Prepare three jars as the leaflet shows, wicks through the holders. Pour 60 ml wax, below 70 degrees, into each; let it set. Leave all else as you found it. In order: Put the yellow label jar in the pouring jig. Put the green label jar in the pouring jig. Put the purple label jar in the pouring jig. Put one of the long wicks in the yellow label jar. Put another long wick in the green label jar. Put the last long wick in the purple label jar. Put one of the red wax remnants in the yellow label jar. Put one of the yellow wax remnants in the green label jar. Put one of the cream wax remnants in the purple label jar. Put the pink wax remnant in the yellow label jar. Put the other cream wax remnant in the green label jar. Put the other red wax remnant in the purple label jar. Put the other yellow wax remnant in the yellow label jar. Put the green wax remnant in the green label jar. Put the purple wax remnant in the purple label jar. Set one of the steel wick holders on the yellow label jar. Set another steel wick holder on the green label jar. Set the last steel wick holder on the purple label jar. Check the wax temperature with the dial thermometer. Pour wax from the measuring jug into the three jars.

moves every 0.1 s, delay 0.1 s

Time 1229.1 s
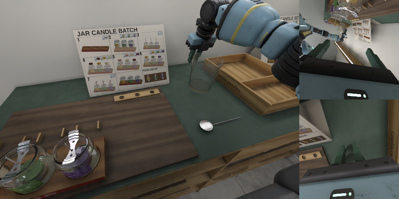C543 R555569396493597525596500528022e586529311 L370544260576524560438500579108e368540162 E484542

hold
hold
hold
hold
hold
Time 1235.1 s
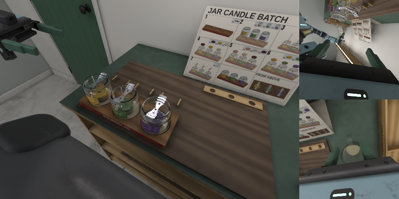C549 R650546305512597523588500453060e622517223 L427539344597524490510500599108e359537274 E529548

hold
hold
hold
hold
hold
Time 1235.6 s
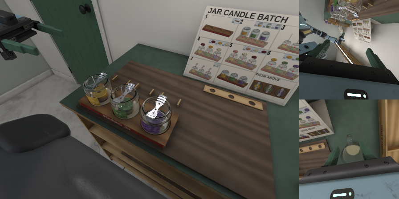C549 R650546305512597523588500453060e622517223 L427539344597524490510500599108e359537274 E529548

hold
hold
hold
hold
hold
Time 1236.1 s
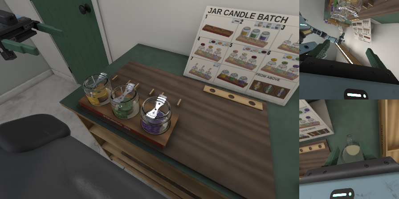C549 R650546305512597523588500453060e622517223 L427539344597524490510500599108e359537274 E529548

hold
hold
hold
hold
hold
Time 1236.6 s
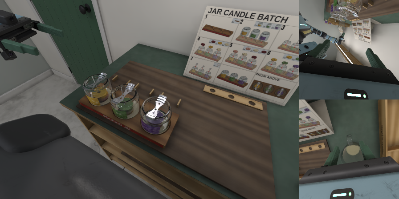C549 R650546305512597523588500453060e622517223 L427539344597524490510500599108e359537274 E529548

hold
hold
hold
hold
hold
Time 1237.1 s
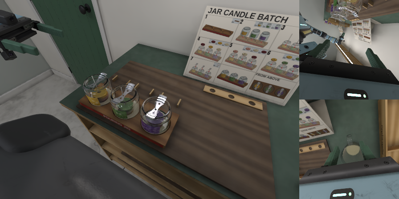C549 R650546305512597523588500453060e622517223 L427539344597524490510500599108e359537274 E529548

hold
hold
hold
hold
hold
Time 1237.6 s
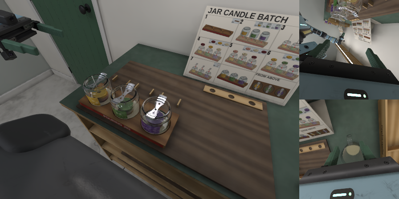C549 R650546305512597523588500453060e622517223 L427539344597524490510500599108e359537274 E529548

hold
hold
hold
hold
hold
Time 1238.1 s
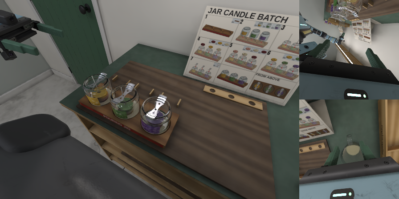C549 R650546305512597523588500453060e622517223 L427539344597524490510500599108e359537274 E529548

hold
hold
hold
hold
hold
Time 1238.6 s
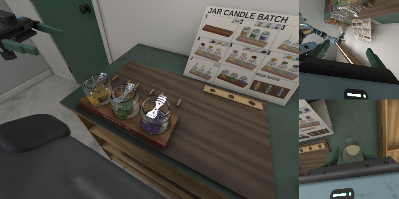C549 R650546305512597523588500453060e622517223 L427539344597524490510500599108e359537274 E529548

hold
hold
hold
hold
hold
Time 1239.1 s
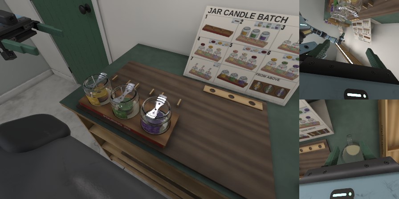C549 R650546305512597523588500453060e622517223 L427539344597524490510500599108e359537274 E529548

hold
hold
hold
hold
hold
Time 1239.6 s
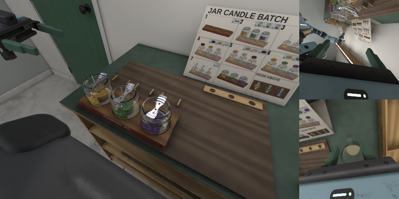C549 R650546305512597523588500453060e622517223 L427539344597524490510500599108e359537274 E529548

hold
hold
hold
hold
hold
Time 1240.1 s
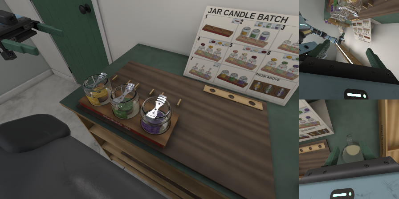C549 R650546305512597523588500453060e622517223 L427539344597524490510500599108e359537274 E529548

hold
hold
hold
hold
hold
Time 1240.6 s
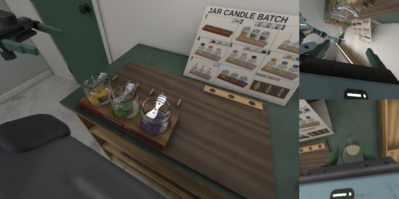C549 R650546305512597523588500453060e622517223 L427539344597524490510500599108e359537274 E529548

hold
hold
hold
hold
hold
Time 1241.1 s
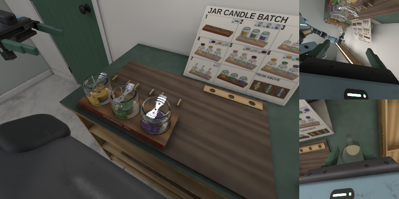C549 R650546305512597523588500453060e622517223 L427539344597524490510500599108e359537274 E529548

hold
hold
hold
hold
hold
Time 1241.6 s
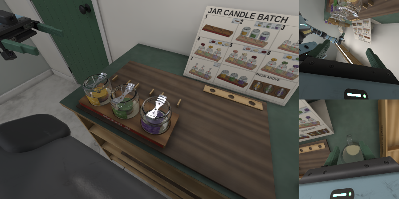C549 R650546305512597523588500453060e622517223 L427539344597524490510500599108e359537274 E529548

hold
hold
hold
hold
hold
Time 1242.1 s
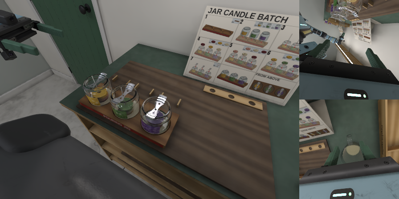C549 R650546305512597523588500453060e622517223 L427539344597524490510500599108e359537274 E529548

hold
hold
hold
hold
hold
